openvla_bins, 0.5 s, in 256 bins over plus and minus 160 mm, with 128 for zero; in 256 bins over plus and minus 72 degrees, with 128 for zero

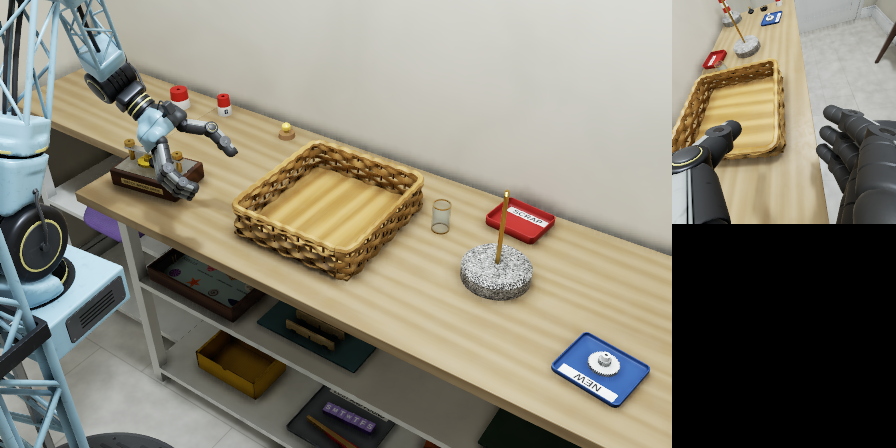R -280 -118 1635, 71 69 11, -59 68 -43, 107, tips 0 -71 176, 30 60 178, 0 60 178, -30 60 178. Base. Camera 1887, -2 -80 -60

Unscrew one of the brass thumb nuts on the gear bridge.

75 136 164 189 179 177 132 128 139 128 128 122 127 128 122 127 128 122 127 128 128 128
